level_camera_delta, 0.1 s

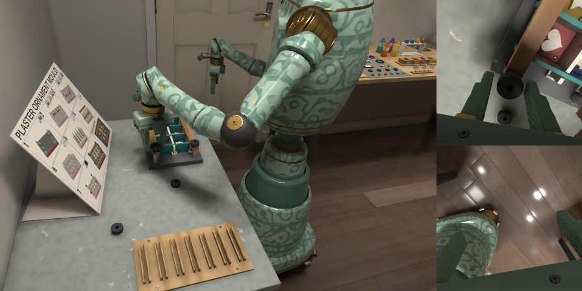R 39 688 1489, 0 100 0, 13 0 99, 110. L -149 593 820, 0 100 0, 86 0 52, 39. Base. Camera 679, 5 58 82, 100 -8 0

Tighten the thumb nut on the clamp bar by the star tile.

L500499501500449500500 B500500500
